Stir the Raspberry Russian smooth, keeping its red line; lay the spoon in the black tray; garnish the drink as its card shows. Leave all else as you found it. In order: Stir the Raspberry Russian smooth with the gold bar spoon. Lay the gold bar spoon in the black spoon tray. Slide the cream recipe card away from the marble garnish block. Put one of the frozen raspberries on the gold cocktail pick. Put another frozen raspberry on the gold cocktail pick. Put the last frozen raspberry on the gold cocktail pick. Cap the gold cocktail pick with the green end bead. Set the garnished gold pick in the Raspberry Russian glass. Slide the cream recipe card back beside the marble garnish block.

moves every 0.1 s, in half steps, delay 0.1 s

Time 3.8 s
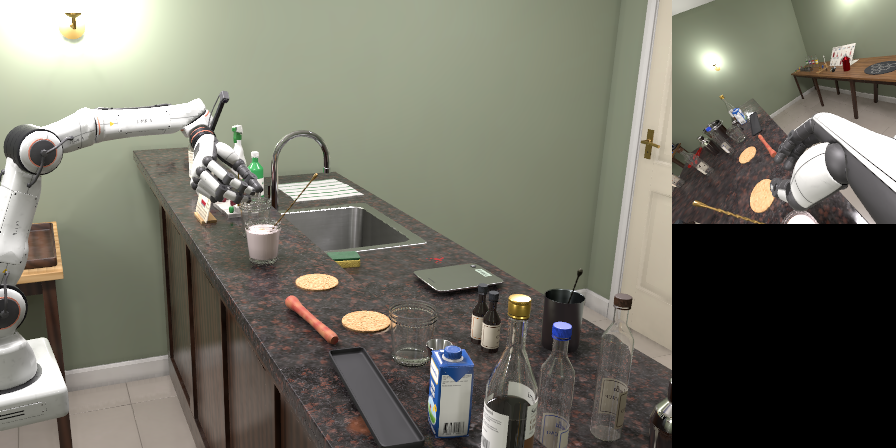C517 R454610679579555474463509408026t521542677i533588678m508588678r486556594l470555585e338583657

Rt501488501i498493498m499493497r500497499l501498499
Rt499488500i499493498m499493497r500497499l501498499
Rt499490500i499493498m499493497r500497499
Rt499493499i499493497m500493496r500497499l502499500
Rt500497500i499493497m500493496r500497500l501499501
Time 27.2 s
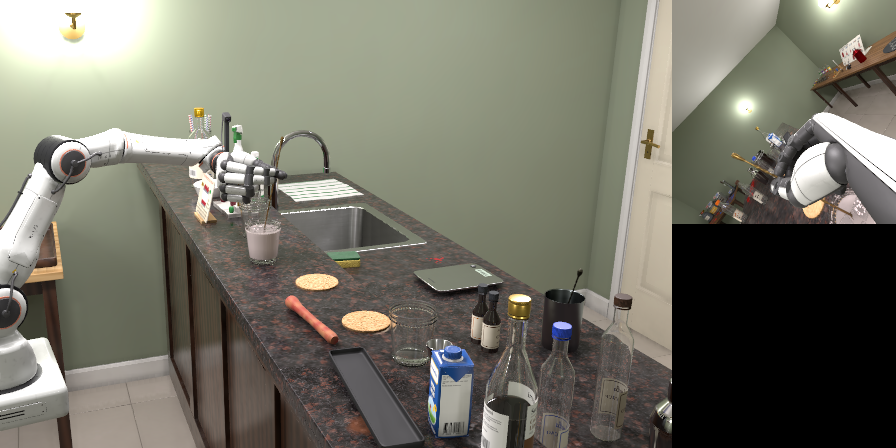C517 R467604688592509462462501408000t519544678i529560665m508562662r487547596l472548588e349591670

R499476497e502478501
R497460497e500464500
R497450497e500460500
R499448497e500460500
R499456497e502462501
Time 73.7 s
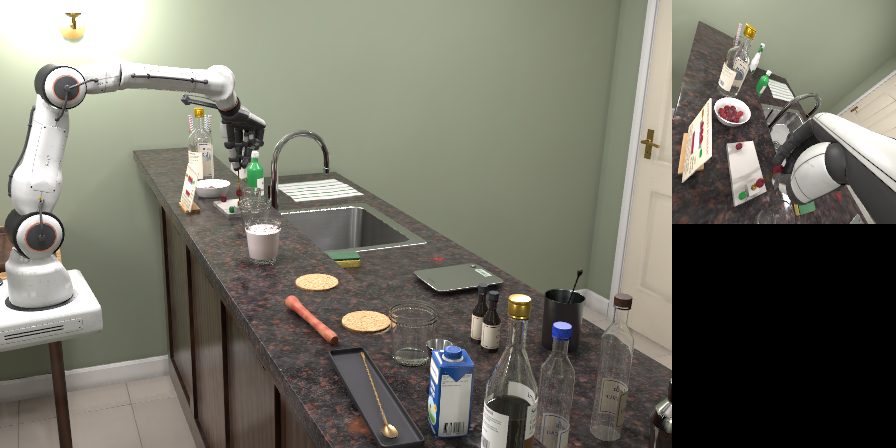C517 R432621796502600505534495594006t522552676i534583678m509575675r486560581l469558574e341554701

R499560497t501508498i498492498r500501498
R500556496i498491497m500503502
R500548496
R499536497t501506498i498492497m500504502
R497524497t501505498
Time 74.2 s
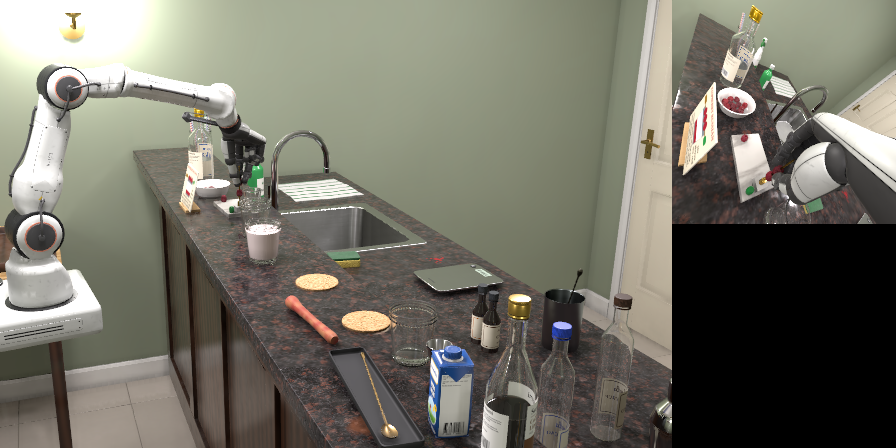C517 R432633796501600505534495594005t522553676i534583678m508575675r486561580l469559573e342554702

R499514497i498493498m501504503
Ri498492498
Rt501509498i497490497m501503502
Ri498490497m500502501
Rt501506498i498493498
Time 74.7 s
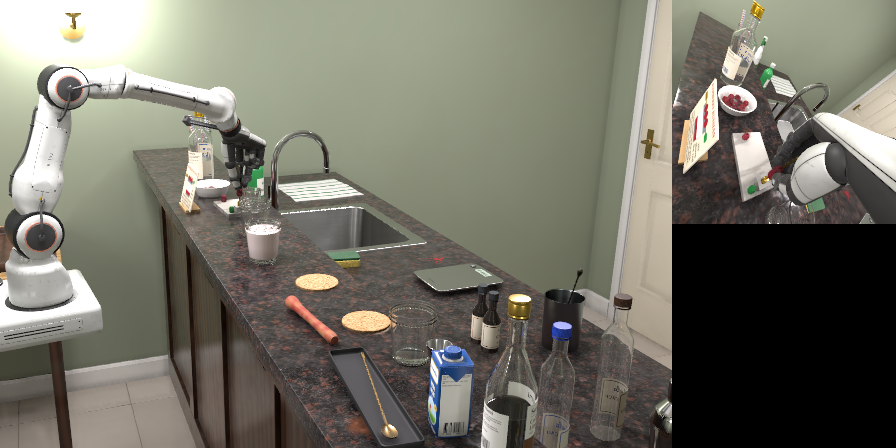C517 R433635796502600505534495594005t522553676i534583678m509575676r486561580l469559573e342554702

Rt500502499i499498499m500501500
Rt500499500i500501500
Rt500498500i500501500m500502501
Rt500498500i500502500m500503501
Rt500497500i500502500m500504501
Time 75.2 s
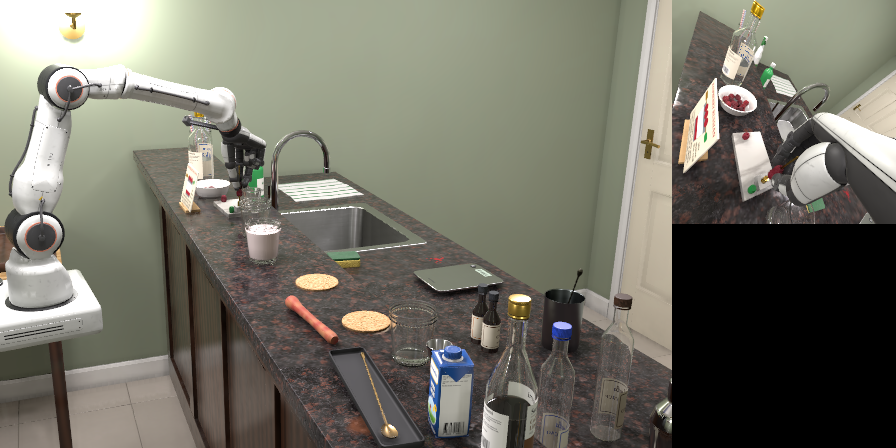C517 R433635796502600505534495594008t522551676i535585679m508575675r486561580l469559573e342554702

Rt500494500i500505499m501510501r500499502l500499502
Rt500488500i500510499m501519501r500500505l500500504
Rt500485501i499513500m500519502r500499506l501497507
Rt500490500i499508500m500512501r500499504l501499504
Rt500495500r500496506l502497505
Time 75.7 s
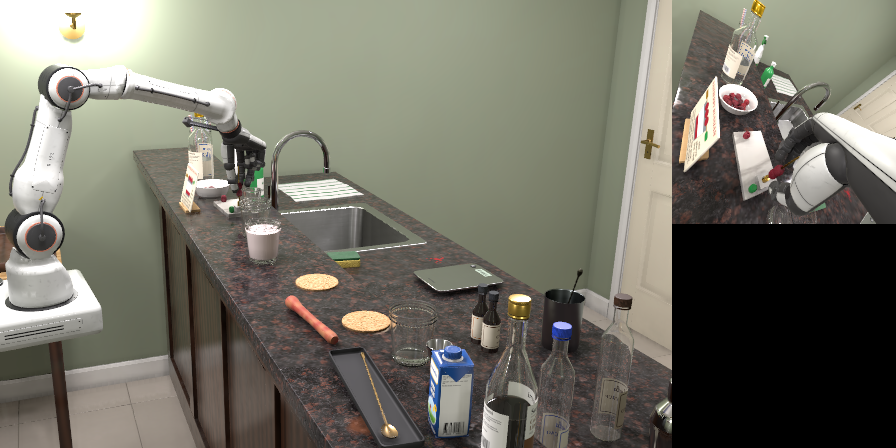C517 R432636796501600505534495594042t522535677i534599678m509598678r486560586l469557579e342554702

Rm500501500r500497505l501498504
Rr500498505l501498504
Rr500500503l500500502
R499496497r500501502l500501502
R507488494
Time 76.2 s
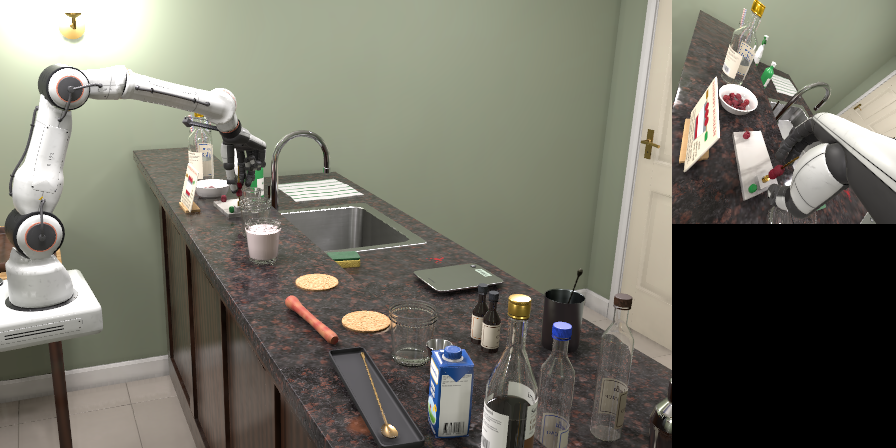C517 R432636796501600505534495594044t521534676i534599678m509599678r486557593l470555584e342554702

R517478490r500500501
R528468486
R531462485
R517466492499502502500
R492478503497504501500
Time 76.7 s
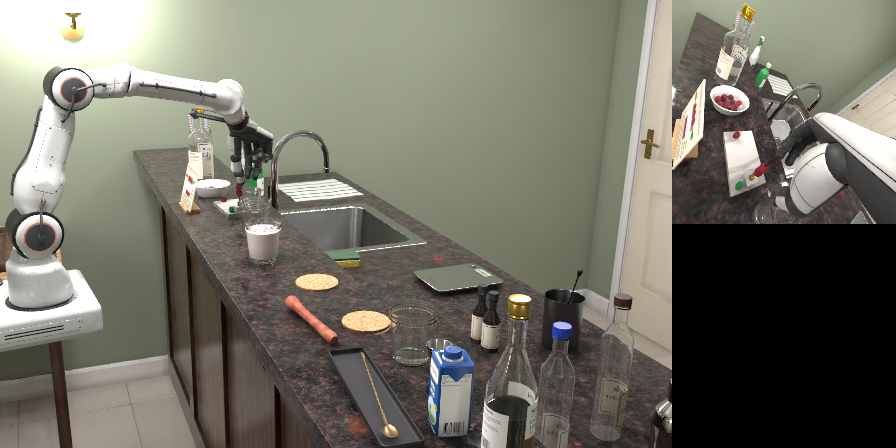C517 R438628794500600504535496594044t521534676i534599678m509599678r486557594l469556585e345555703

R461488520496508500500
R436496535495512502500
R426512553495516502500
R430528565496516500500
R443544573500514500500
